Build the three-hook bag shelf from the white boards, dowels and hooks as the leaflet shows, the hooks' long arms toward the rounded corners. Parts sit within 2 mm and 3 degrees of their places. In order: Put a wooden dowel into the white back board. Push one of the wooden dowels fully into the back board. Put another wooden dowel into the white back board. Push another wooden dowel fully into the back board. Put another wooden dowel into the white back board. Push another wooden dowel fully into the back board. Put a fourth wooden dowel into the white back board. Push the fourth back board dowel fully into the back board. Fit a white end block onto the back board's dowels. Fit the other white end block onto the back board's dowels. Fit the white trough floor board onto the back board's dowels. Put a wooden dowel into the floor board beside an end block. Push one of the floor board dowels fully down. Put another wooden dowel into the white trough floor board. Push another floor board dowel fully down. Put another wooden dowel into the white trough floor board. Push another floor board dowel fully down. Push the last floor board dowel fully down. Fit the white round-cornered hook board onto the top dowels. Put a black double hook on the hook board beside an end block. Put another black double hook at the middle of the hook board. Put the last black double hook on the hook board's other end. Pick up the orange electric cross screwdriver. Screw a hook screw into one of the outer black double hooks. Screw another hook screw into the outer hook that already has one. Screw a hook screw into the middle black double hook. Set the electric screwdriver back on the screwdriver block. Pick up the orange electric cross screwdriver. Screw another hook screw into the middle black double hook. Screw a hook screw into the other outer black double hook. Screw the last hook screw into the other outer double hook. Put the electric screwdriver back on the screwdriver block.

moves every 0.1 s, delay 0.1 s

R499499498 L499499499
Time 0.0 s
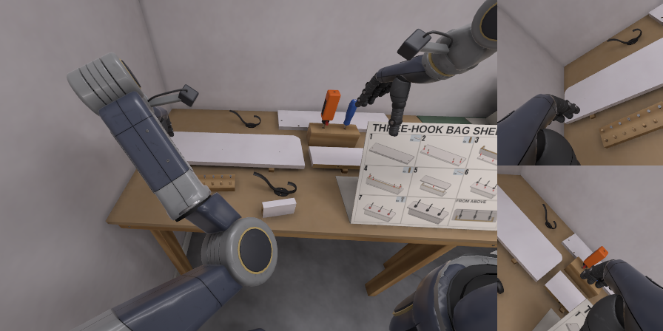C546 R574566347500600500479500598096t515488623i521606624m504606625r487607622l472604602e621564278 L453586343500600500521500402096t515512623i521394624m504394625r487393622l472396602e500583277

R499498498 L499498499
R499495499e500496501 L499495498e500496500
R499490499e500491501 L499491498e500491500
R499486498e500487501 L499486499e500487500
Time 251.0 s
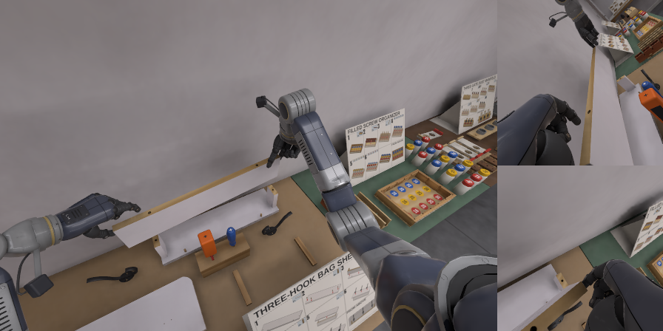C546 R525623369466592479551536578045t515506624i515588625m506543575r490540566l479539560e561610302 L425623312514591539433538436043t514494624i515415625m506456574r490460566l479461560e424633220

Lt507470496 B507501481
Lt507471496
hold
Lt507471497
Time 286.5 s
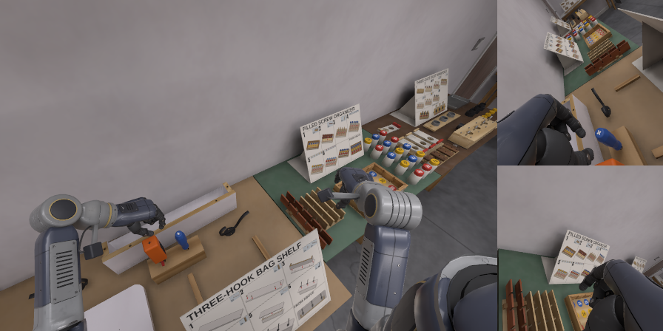C546 R568624337503596526513474595042t515508625i515586626m506544574r490540566l479539559e557638247 L435644316508599506424510436007t515469625i515438625m506456574r490460566l478461560e427633238

L481516464499481500500
L482516464498481500500
L482516464498481500500
L481516464498481500500
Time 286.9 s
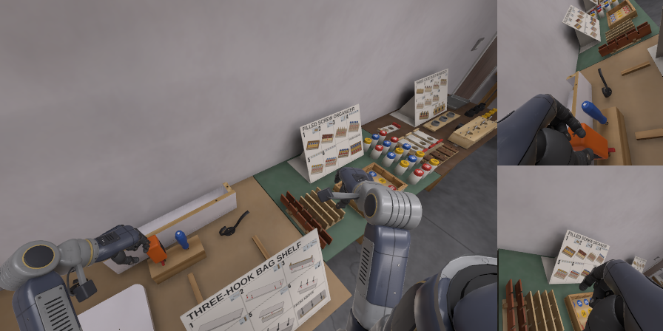C546 R568624338503596526514473595042t515508625i515586626m506544574r490540566l479539559e557638248 L427651301507599507445510417007t515469625i515438625m506456574r490460566l478461560e444638225

L481516463498481500500
L481516463498482500500
L481516463499482500500
L481516464499481501500
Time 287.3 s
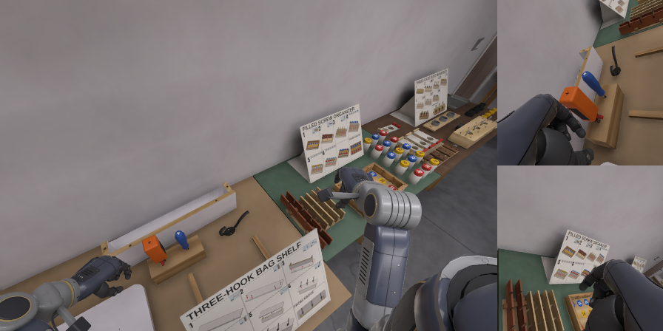C546 R568624338503596526513473595042t515508625i515586626m506544574r490540566l479539559e557638248 L419658285506600507471508405007t515469625i515438625m506456574r490460566l478461560e462637220

L481516464498481501500
L481516464498481500500
L481516463498481500500
L481516463499481500500
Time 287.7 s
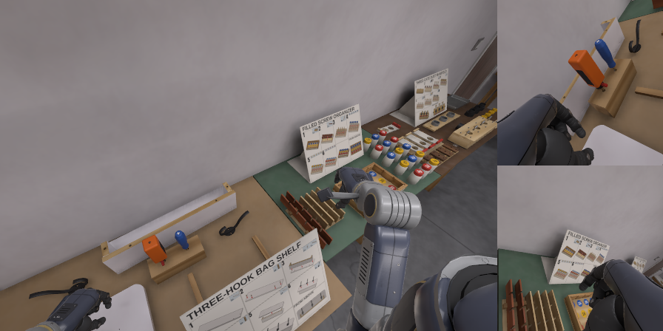C546 R568624338503596526514473595042t515508625i515586626m506544574r490540566l479539559e557638248 L410665269503600506500506400007t515469625i515438625m506456574r490460566l478461560e475634220

L481516464499481500500
L481516464498481500500
L481516463498481500500
L481515463499481500500
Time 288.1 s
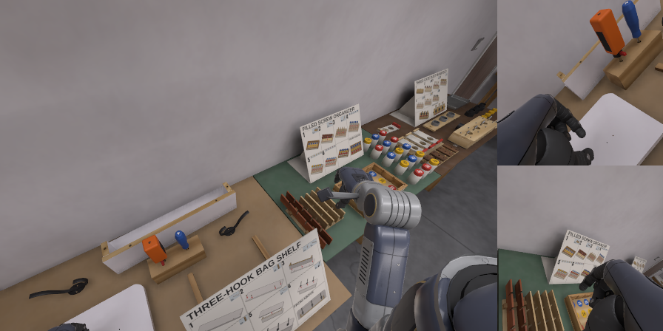C546 R568624338503596526513473595042t515508625i515586626m506544574r490540566l479539559e557638248 L402672254502600505529504404007t515469625i515438625m506456574r490460566l478461560e480632224

L481516464499481500500e498501512
L481516464498481500500
L481516463498481500500
L481515463499481500500
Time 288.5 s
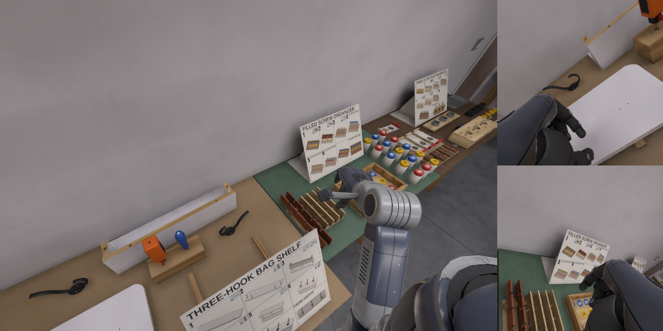C546 R568624338503596526513474595042t515508625i515586626m506544574r490540566l479539559e557638248 L394679238501600504555503417007t515469625i515438625m506456574r490460566l478461560e479632228

L481516464499481500500
L481516464498481500500
L481516464498481500500
L481515463498481501500
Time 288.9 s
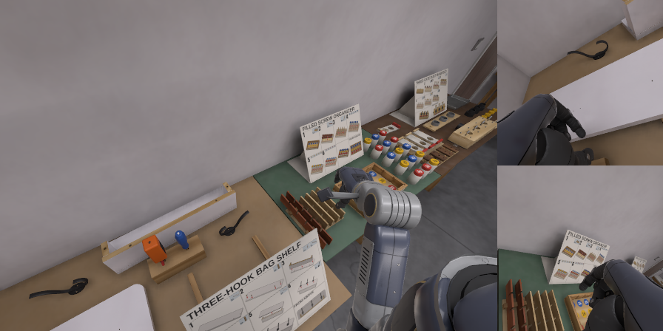C546 R568624338503596526513473595042t515508625i515586626m506544574r490540566l479539559e557638248 L385687222501600503577501436007t515469625i515438625m506456574r490460566l478461560e474634230

L481515464498481500500
L481516464499481500500
L482515465499482501500
L486512471498485500500
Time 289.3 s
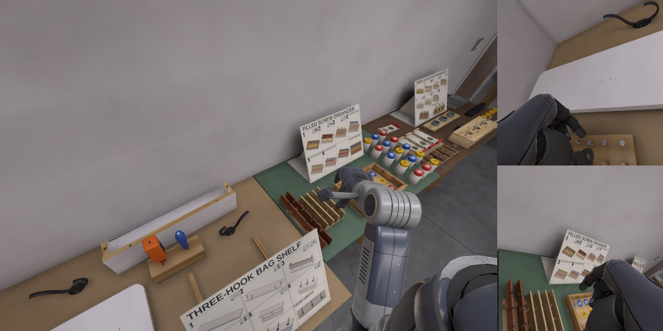C546 R568624338503596526513473595042t515508625i515586626m506544574r490540566l479539559e557638248 L377694206500600502592500461007t515469625i515438625m506456574r490460566l478461560e466636230

L489509479499489500500
L493506485499492500500
L495504489499494500500
hold
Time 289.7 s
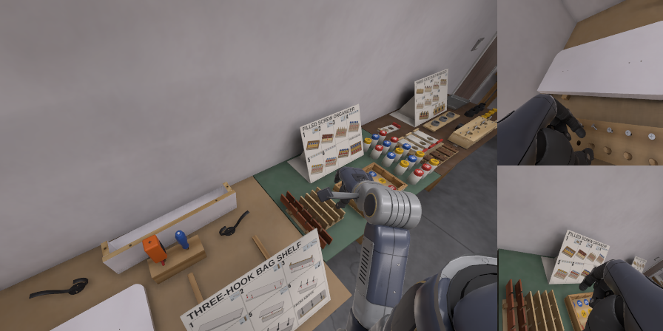C546 R568623338503596526513473595042t515508625i515586626m506544574r490540566l479539559e557638248 L373697198501600500597499476007t515469625i515438625m506456574r490460566l478461560e461637229

hold
hold
L500500499
L500501499
L499508499500500501500
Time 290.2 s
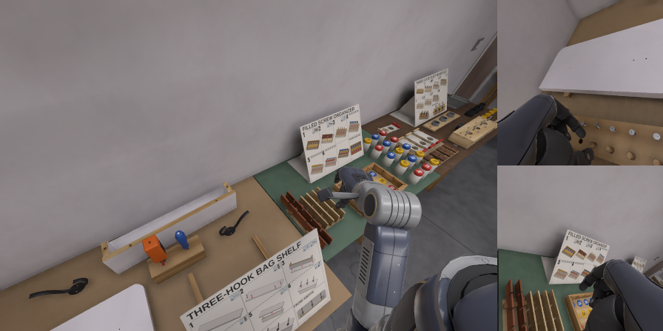C546 R568624338503596526513473595042t515508625i515586626m506544574r490540566l479539559e557638248 L372698197501600500597499477007t515469625i515438625m506456574r490460566l478461560e460637229

L498514499
L499515498
L499512499
L500507499
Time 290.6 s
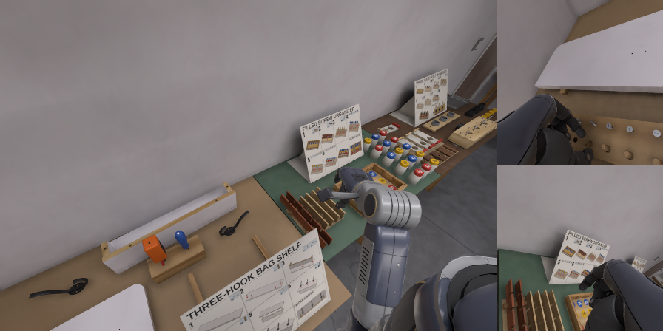C546 R568624338503596526513473595042t515508625i515586626m506544574r490540566l479539559e557638248 L372703197500600500597500477007t515469625i515438625m506456574r490460566l478461560e459637229

hold
Lt499494500i500504500
Lt500495499i500503499r500500499l501500499
Lt500494499i500504499m500500498r500500498l501500498
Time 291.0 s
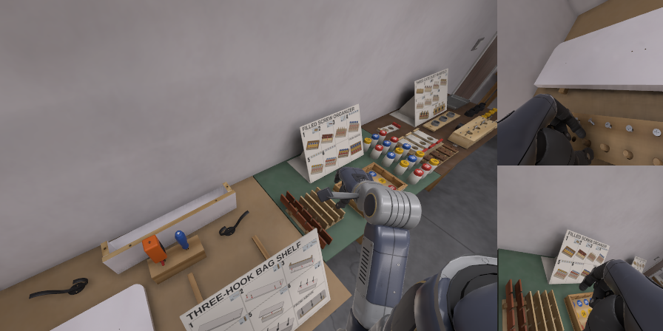C546 R568624338503596526513473595042t515508625i515586626m506544574r490540566l479539559e557638248 L371704197500600500597500477005t515468625i515439626m506456574r490460566l478461560e459637229

Lt500494498i500503499m500500497r500500497l501500497
Lt500496499i500502500m500500497r500500497
Lm500500497l500499498
Lr500499498
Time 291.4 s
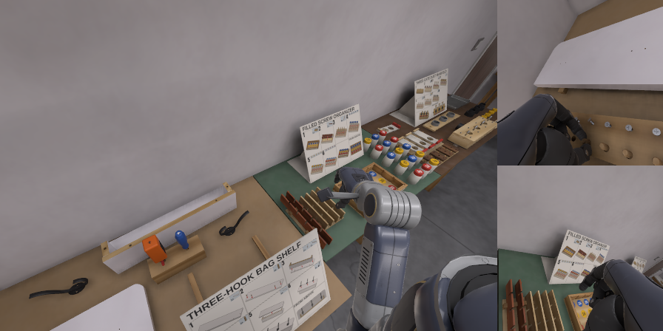C546 R568624338503596526513473595042t515508625i515586626m506544574r490540566l479539559e557638248 L371704197500600500597500477000t515464624i516443625m506456571r490460563l479461557e459637229

hold
Li500501500
hold
hold
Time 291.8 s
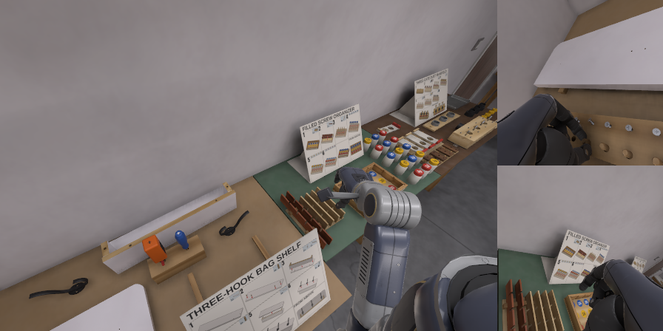C546 R568624338503596526513473595042t515508625i515586626m506544574r490540566l479539559e557638248 L371704197500600500597500477000t515463624i516443625m506456570r490459562l479460556e459637229

hold
hold
hold
hold
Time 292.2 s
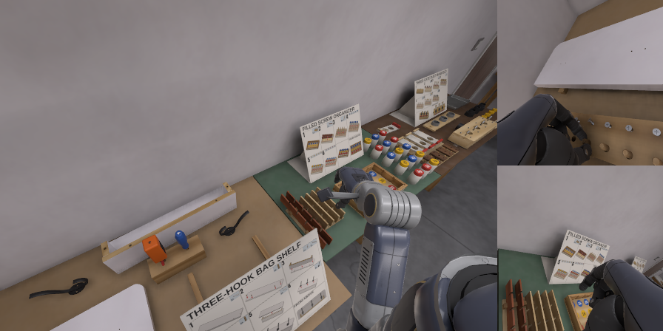C546 R568624338503596526513473595042t515508625i515586626m506544574r490540566l479539559e557638248 L371704197500600500597500477000t515463624i516443625m506456570r490459562l479460556e459637229

hold
hold
hold
hold
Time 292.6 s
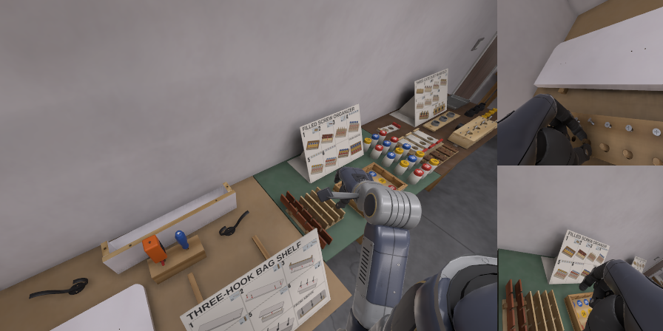C546 R568624338503596526513473595042t515508625i515586626m506544574r490540566l479539559e557638248 L371704197499600500597500477000t515463624i516443625m506456570r490459562l479460556e459637229

L500495500
L501490500
L500488499i500502499
L500487499t500498500
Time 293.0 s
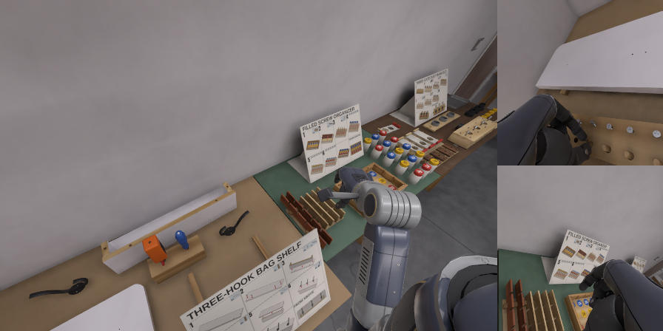C546 R568624338503596526513473595042t515508625i515586626m506544574r490540566l479539559e557638248 L372702197500600500597500477000t515462623i516444625m506456570r490459562l479460556e460637229

L500482499t500500501i500500501m500501505r500501504l500501503
L500477501t500499500i500500501m500501503r500501503
L501474508i500501500m500500501r499500501l500500501
L502473518501501500500t500501500i500500501m500500501r499500502l500500501
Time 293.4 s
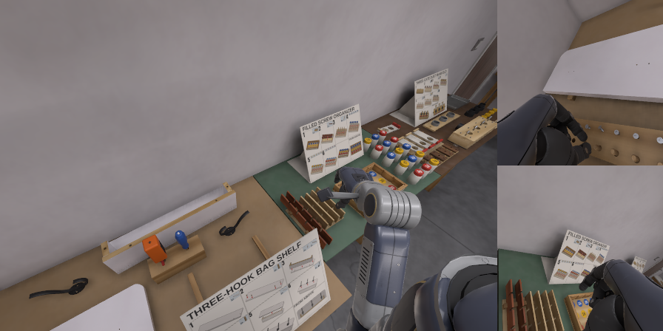C546 R568623338503596526513473595042t515508625i515586626m506544574r490540566l479539559e557638248 L372693197499600499597500478000t515461624i516444625m506457573r491460565l479461559e461637229

L502475532501503500500i500499501r500500502e519496496
L502483530i500499500
L501493514
hold
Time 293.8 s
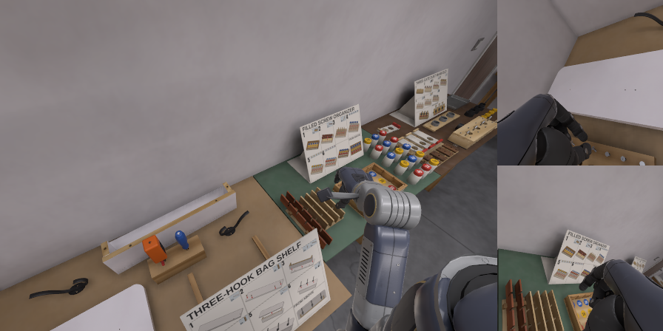C546 R568624338503596526513473595042t515508625i515586626m506544574r490540566l479539559e557638247 L372684209500600500597500475000t515462624i516444626m506457574r490460566l478461559e467636228

hold
L500508491t500507500i499493500
L499517484500499500500
L499523478
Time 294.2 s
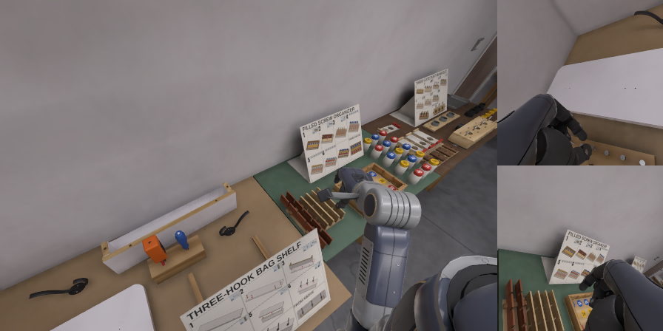C546 R568624338503596526513473595042t515508625i515586626m506544574r490540566l479539559e557638248 L372687207500600500597500475001t515465624i516441625m507457574r490460566l478461559e467636228

L499525476500498500500
L499522479
L499516485
L500508492
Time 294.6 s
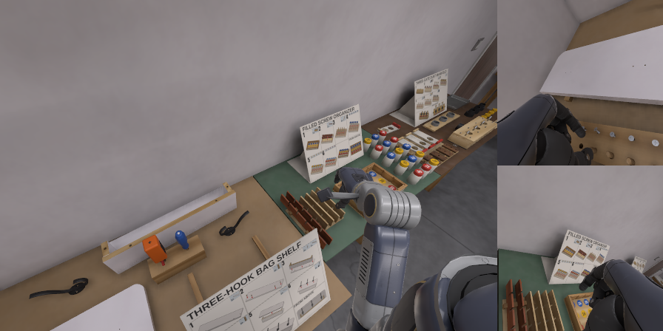C546 R568624338503596526513473595042t515508625i515586626m506544574r490540566l479539559e557638248 L372697198500600500597500477007t515469624i515438625m507457574r490460566l479461559e462637228

L500502497
hold
hold
L502507500500499500500
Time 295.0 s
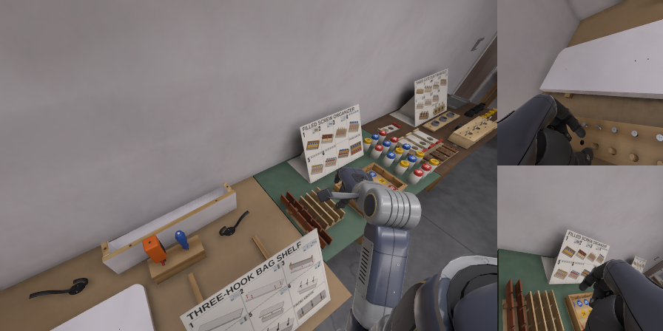C546 R568624338503596526513473595042t515508625i515586626m506544574r490540566l479539559e557638248 L371698197500600500597500477007t515469624i515438625m507457574r490460566l479461559e460637228

L502514500
L501515500
L500511499
L500506499
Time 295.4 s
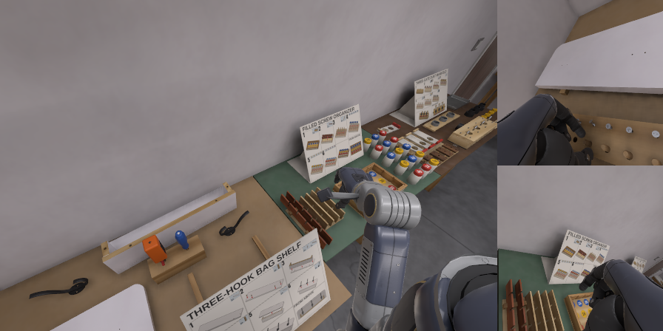C546 R568624338503596526513473595042t515508625i515586626m506544574r490540566l479539559e557638248 L372703197500600500598500478007t515469624i515438625m507457574r490460566l479461559e460637228

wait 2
Lt500497500i500503500
Lt500496500i500504500
hold
L501500499500500499500t500499500
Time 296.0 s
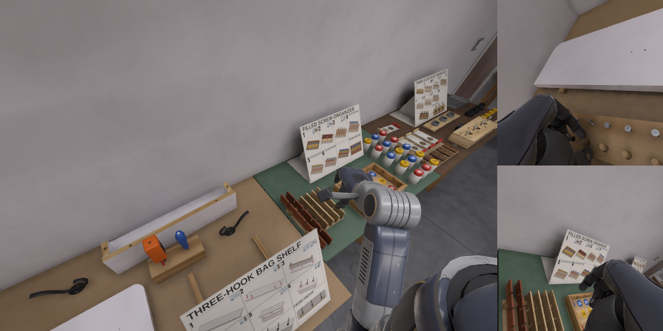C546 R568624338503596526513473595042t515508625i515586626m506544574r490540566l479539559e557638248 L372704197500600500598500478004t515467624i515440625m507457574r490460566l479461559e460637228

Lt500498499i501503499m500500499r500500499l500500499
Lt500499500i500501500m500499500r499500500l501500500
Lt500499500i500502500r500500499
Lt500499500i500502500m500500498r500500498l500500499
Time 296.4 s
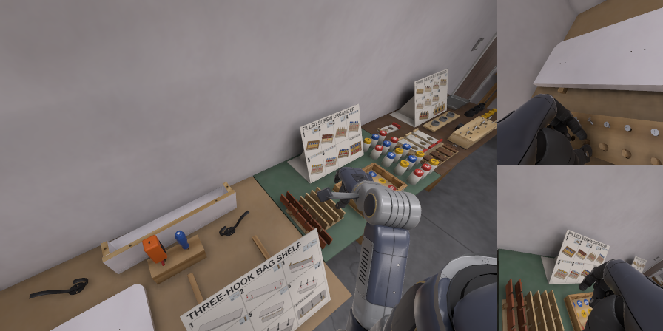C546 R568624338503596526513473595042t515508625i515586626m506544574r490540566l479539559e557638248 L372704197501600500598499478000t515465623i516443625m507457574r490460566l479461559e459637228

Lt500498500m500500497r500500497l500500498
Li500503499m500500497
Lm500500498r500499498l500499498
Lt500498499m500500498r500499498
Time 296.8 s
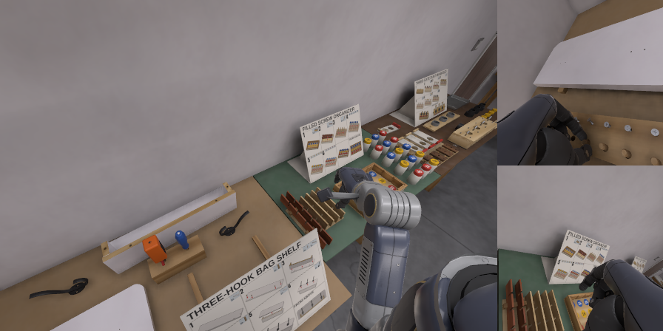C546 R568624338503596526513473595042t515508625i515586626m506544574r490540566l479539559e557638248 L372704197501600500598499478000t515464624i516443625m507456571r490460563l479461557e459637228

hold
hold
hold
hold
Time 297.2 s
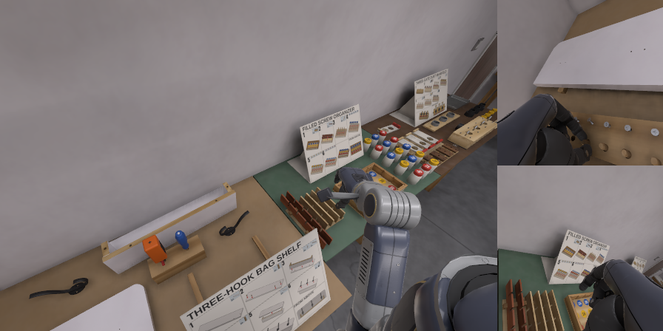C546 R568624338503596526513473595042t515508625i515586626m506544574r490540566l479539559e557638248 L372704197501600500598499478000t515464624i516444625m507456569r490459562l478460556e459637228

hold
hold
hold
hold
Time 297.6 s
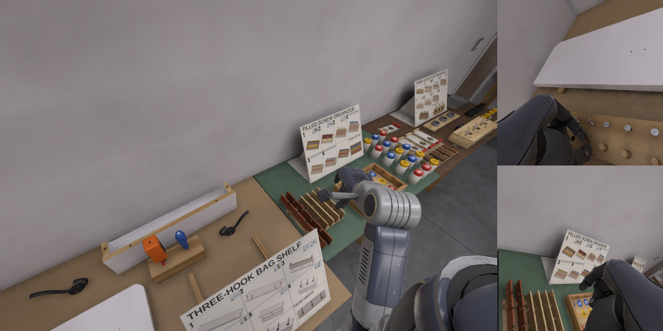C546 R568624338503596526513473595042t515508625i515586626m506544574r490540566l479539559e557638248 L372704197501600500598499478000t515464624i516444625m507456569r490459562l478460556e459637228

hold
hold
hold
hold
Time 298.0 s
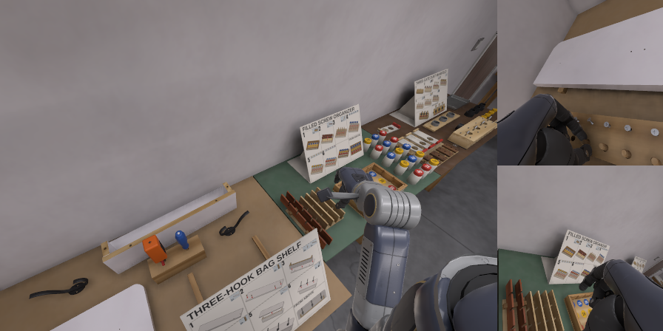C546 R568624338503596526513473595042t515508625i515586626m506544574r490540566l479539559e557638248 L372704197501600500598499478000t515464624i516444625m507456569r490459562l478460556e459637228

hold
L500494499
L500489499
L501488500
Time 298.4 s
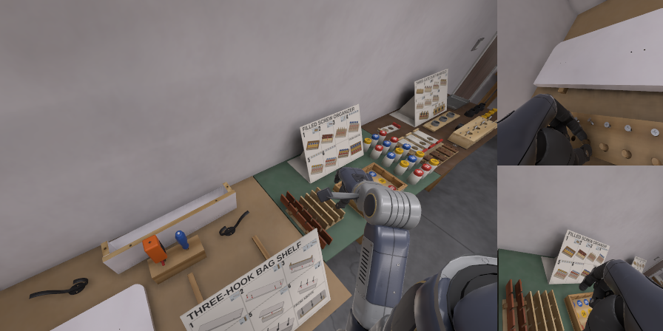C546 R568624338503596526513473595042t515508625i515586626m506544574r490540566l479539559e557638248 L372703197501600500598499478000t515464624i516444625m507456569r490459562l478460556e460637228

L500487500
L500482499
L500477500
L501475508500501500500
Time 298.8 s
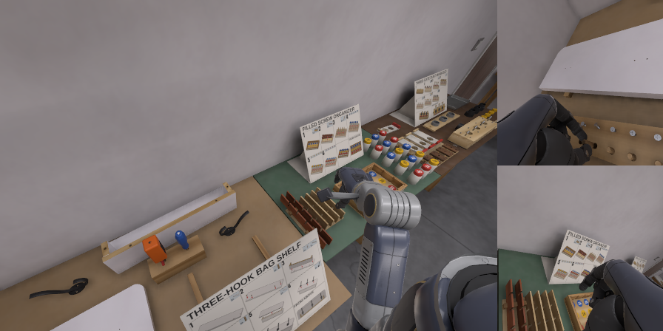C546 R568624338503596526513473595042t515508625i515586626m506544574r490540566l479539559e557638248 L372697197501600500598500478000t515464624i516444625m507456569r490459562l478460556e461637228

L502474519
L502475532500502500500
L503477544500503500500
L503478549500503500500
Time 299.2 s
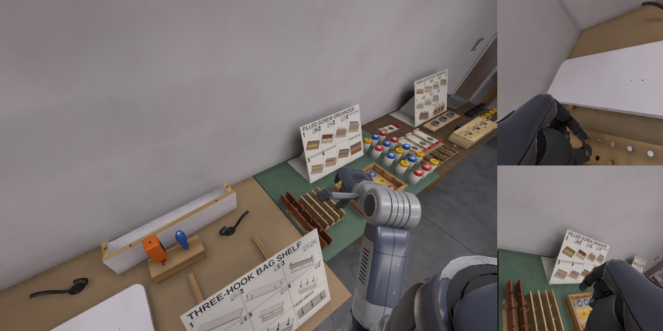C546 R568624338504596526513473595042t515508625i515586626m506544574r490540566l479539559e557638248 L372686205500600500597500476000t515464624i516444625m507456569r490459562l478460556e466636228

L503478549501503500500
L503480549501504500500e510497496
L504484550500504500500
L503488551500503500500
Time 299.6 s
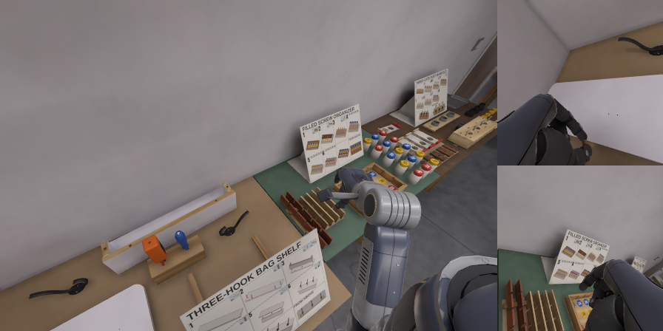C546 R568624338503596526513473595042t515508625i515586626m506544574r490540566l479539559e557638247 L373676227500600500596500471000t515464624i516444625m507456569r490459562l478460556e473634225

L503491552501503500500
L503495552501503500500
L504499553501503500500
L504500553501503500500
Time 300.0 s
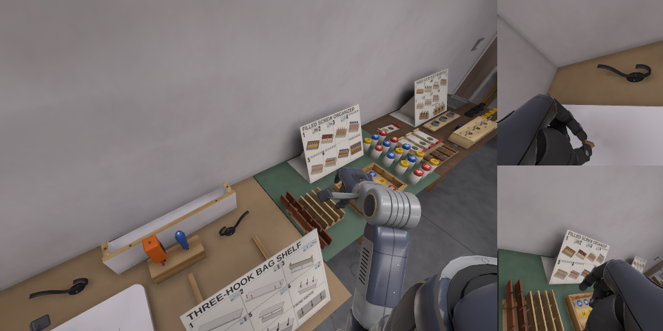C546 R568624338503596526513473595042t515508625i515586626m506544574r490540566l479539559e557638247 L375673250500600499594500467000t515464624i516444625m507456569r490459562l478460556e472635221

L503500553501504500500
L503499553500504500500
L504499553500503500500
L504500553501503500500
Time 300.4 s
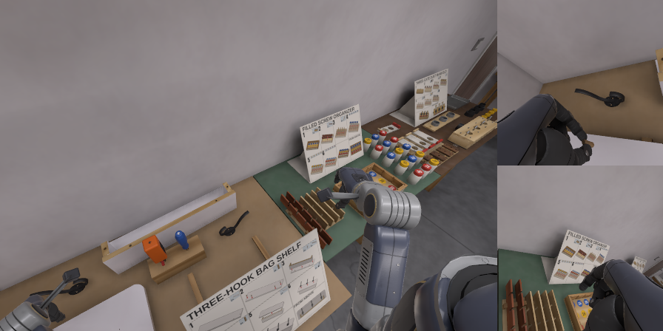C546 R568624338503596526513473595042t515508625i515586626m506544574r490540566l479539559e557638247 L376673274500600500592500462000t515464624i516444625m507456569r490459562l478460556e462637220

L503500553501503500500
L504499552500503500500
L504499552501503500500
L503499550501503500500e460495521
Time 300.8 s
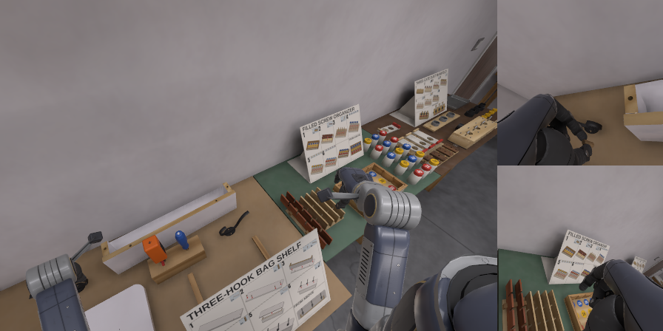C546 R568624338503596526513473595042t515508625i515586626m506544574r490540566l479539559e557638247 L378673298500600499591499458000t515464624i516444625m507456569r490459562l478460556e446638224

L503499546500503500500
L502499534500502500500
L503499523501502500500
L502499510
